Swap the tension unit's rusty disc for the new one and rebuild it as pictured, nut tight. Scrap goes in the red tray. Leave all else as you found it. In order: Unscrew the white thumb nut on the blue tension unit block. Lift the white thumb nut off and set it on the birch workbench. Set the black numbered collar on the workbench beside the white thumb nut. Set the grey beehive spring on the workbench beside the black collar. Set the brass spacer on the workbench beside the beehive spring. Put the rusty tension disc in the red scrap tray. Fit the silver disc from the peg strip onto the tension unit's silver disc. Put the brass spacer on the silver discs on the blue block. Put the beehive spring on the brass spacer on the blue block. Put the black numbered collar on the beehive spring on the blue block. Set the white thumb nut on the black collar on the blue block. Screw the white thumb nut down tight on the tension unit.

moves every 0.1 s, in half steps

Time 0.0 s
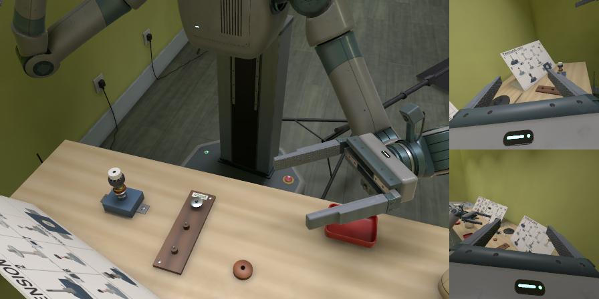C544 R414565423532507405405500468128e362638499 L524615344403507477478512597128e599668421

R500498503 L500498503
R500494503 L500494503
R500486503e502490499 L500486503e499488498
R500474503e503478500 L501472502e499474498
R500458503e503464500 L501458502e497458500
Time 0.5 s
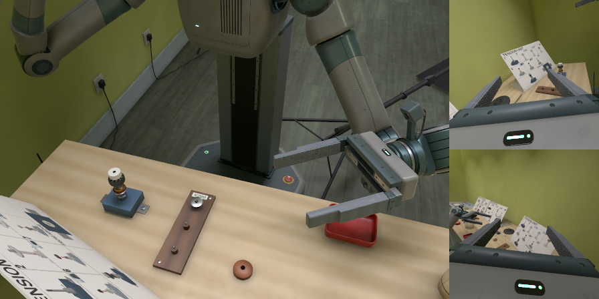C544 R414563423532507405405500468128e361636499 L524613344403507477478512597128e599666421

R501446504e502450499 L500446503e499448498
R502434503e498436494 L500434503e501440494
R501432502e496436495 L500432503e502440493
R500436503e498440497 L501436502e501442494
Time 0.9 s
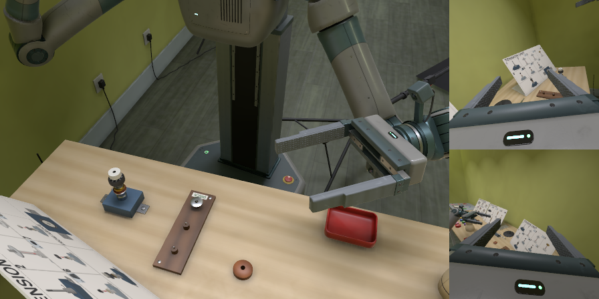C544 R414554423532507405405500468128e361626498 L524603344403507477478512597128e599657420

R500442503e500446500 L500442503e500446497
R500444503e502448499 L500444503e499446498
R500444503e502448499 L500442503e499446498
R500446503e503452500 L501446502e497446500
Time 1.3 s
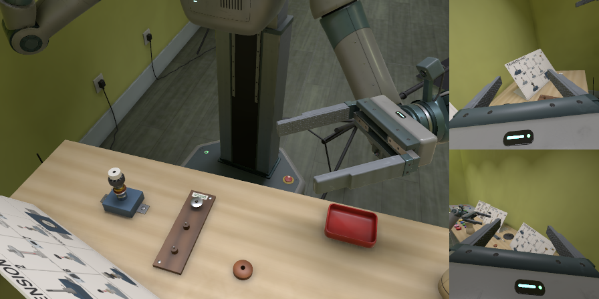C544 R414544423532507405405500468128e361616498 L524594344403507477478512597128e599647420

R500446503e503452500 L501446502e497446500
R500446503e503452500 L500446503e497446500
R501444504e502448499 L500442503e499446498
R501444504e502448499 L500444503e499446498
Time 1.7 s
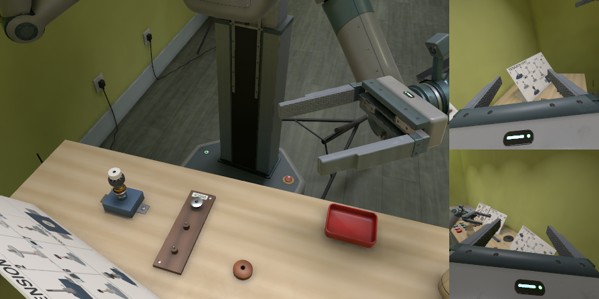C544 R414535423532507405405500468128e361608498 L524585344403507477478512597128e599638420

R502444503e502448499 L500444503e499446498
R501446502e503450500 L501444504e497446500
R501444502e501448502 L501442504e499446498
R500448503e502452503 L501446502e497446500
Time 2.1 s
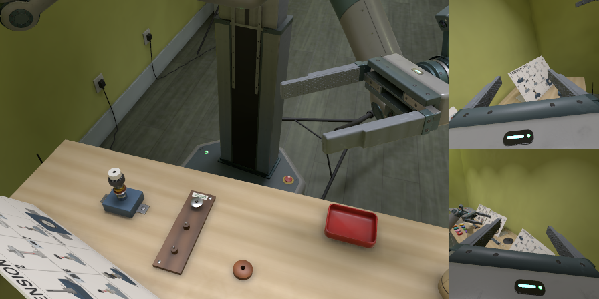C544 R414526423532507405405500468128e361599498 L524576344403507477478512597128e599629420

R500456503e506462505 L501456502e495450504
R500470503e508476507 L500470503e495464504
L500484503
R501492504
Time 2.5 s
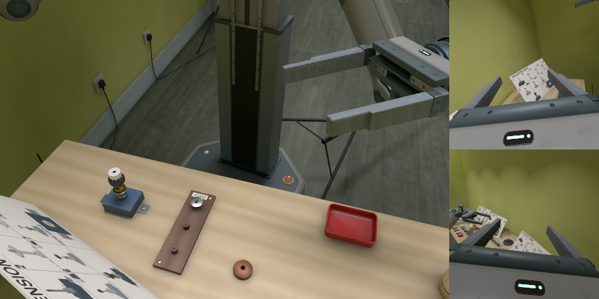C544 R414521423532507405405500468128e362593499 L524570344403507477478512597128e599623421

hold
hold
hold
hold
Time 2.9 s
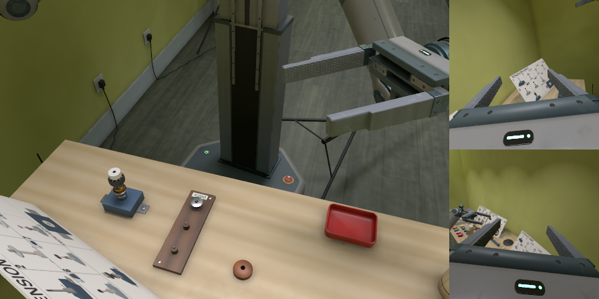C544 R414520423532507405405500468128e361593499 L524570344403507477478512597128e599623421

L483506511502500493460
L463520518505498484460
L438538531509498473460
L421550538510496464472
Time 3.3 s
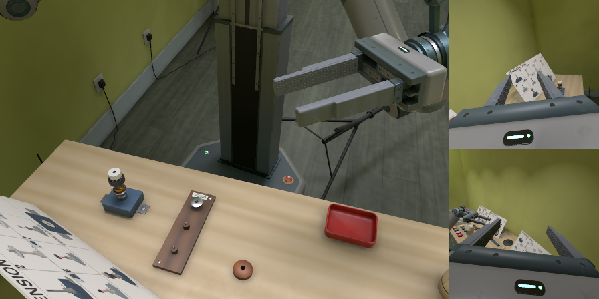C544 R414520423532507405405500468128e361593499 L518574346404517477478511597060e600622421

L407558544513496457500e501476469
R500498503 L401562546513496455500e489470456
L400564547515496453500e473468442
L400564547515496453500e457464435
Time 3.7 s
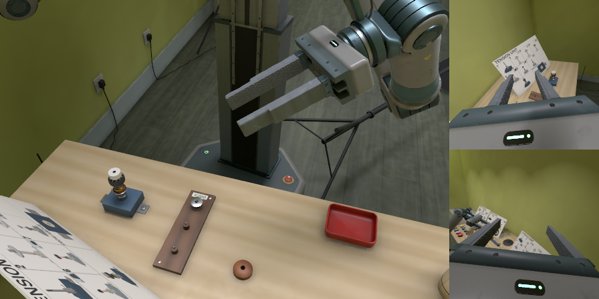C544 R414520423532507405405500468128e361593499 L501585354413543477478508597060e599618415

L401564549516496452500e438466427
L404562546515496453500e414468425
L410560544513496455500e369494439
L416556542513496457500e325520463
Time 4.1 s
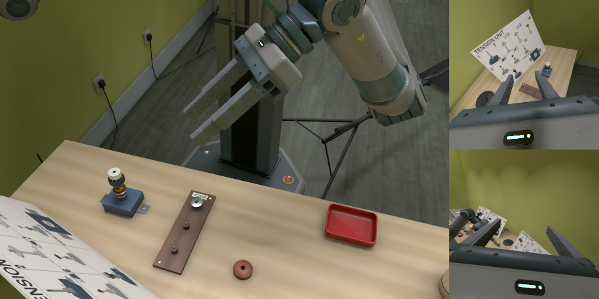C544 R414520423532507405405500468128e361593499 L487595360426564479478506597060e586613403

L416554542513496457500e291532485
L415556543514496456500e289524499
L429546535512498463500e339508501
L457528523e407500501
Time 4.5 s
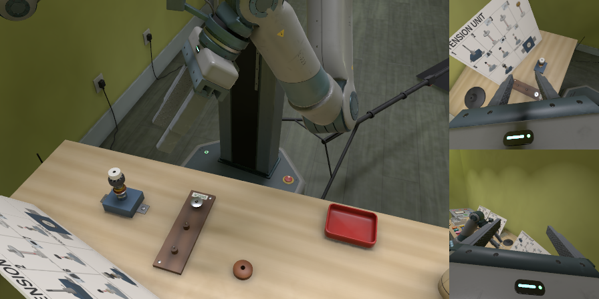C544 R413520423532507405405501468128e361593499 L471605367446582484478504597060e554618402

hold
L502502503500500497500
hold
hold
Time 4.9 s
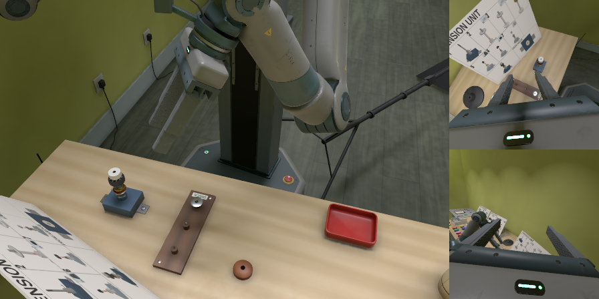C544 R414520423532507405405500468128e361593499 L470606367448584485478504597060e549618402

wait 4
L504496502
hold
L504496502
hold
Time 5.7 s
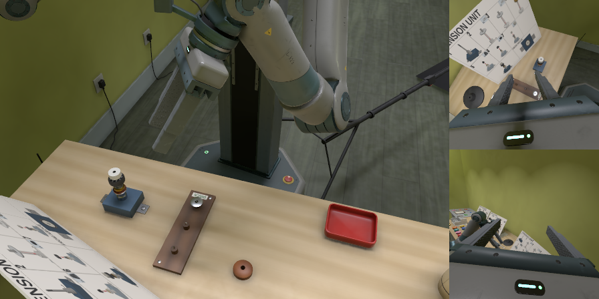C544 R414520423532507405405501468128e361593499 L470606367448584485478504597060e550618402

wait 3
L500498503497504500500
L495498504496508498500
L489498506493514498500
L482498509492520496500
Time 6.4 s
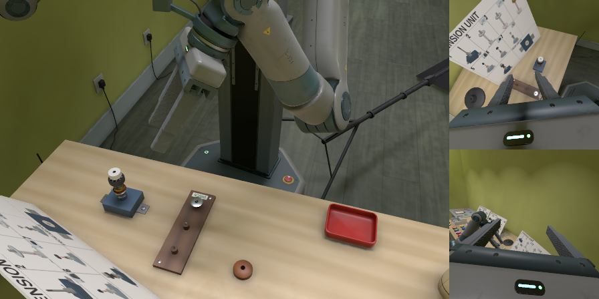C544 R414520423532507405405500468128e361593499 L470606368448584485481506598060e550617401

L477498513489526496500
L472498516486532495500
L469498519482538493500
L465498520479546493500
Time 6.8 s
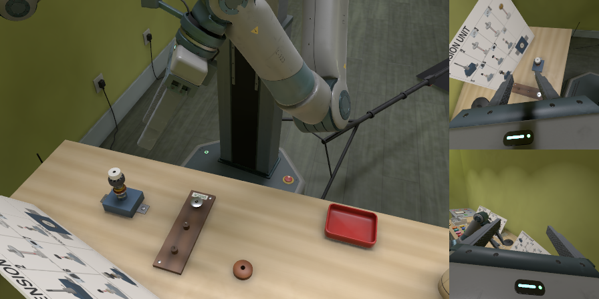C544 R414520423532507405405501468128e361593499 L465606370448585488499513599060e548615399

L460498523478550492500
L457500526475556491500
L454502528474560490500
L454502528473566491500
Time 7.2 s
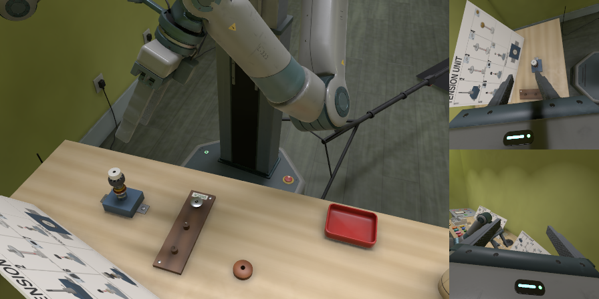C544 R414520423532507405405500468128e361593499 L458606374450586492530526592060e546611396

L453504531471570489500
L454506533471572489500
L454508535469576489500
L457512536469578489500
